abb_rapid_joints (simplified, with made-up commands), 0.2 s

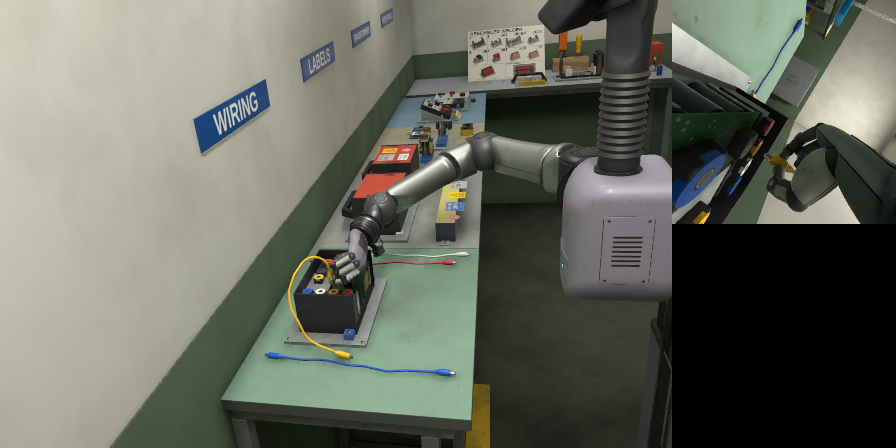R joints 89 53 80 101 -26 -23 -147, 560 -13 970, 79 46 -41, -50 87 1, 1, tips 14 28 90, 16 46 92, 5 38 53, -8 36 47. Torso joints 745. Base. Camera 236 927 1523, 27 -87 -40, -96 -24 -12
MoveAbsJ [89.0,53.4,79.7,100.8,-26.5,-22.6,-146.6], v10, fine, tool0;
g_MoveTo 0.9;
Set_thumb [14.0,28.3,90.2];
Set_index [15.8,46.0,91.7];
Set_middle [5.1,37.7,53.1];
Set_ring [-8.3,35.9,47.1];
Set_torso [745.2];
Set_base [0.0,0.0,0.0];

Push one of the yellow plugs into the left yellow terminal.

MoveAbsJ [89.0,53.4,79.7,100.9,-26.5,-22.5,-146.6], v10, fine, tool0;
g_MoveTo 0.0;
Set_thumb [17.0,48.2,77.8];
Set_index [19.6,27.2,77.3];
Set_middle [5.0,37.2,53.5];
Set_ring [-8.3,35.5,47.4];
Set_base [0.1,0.0,0.0];
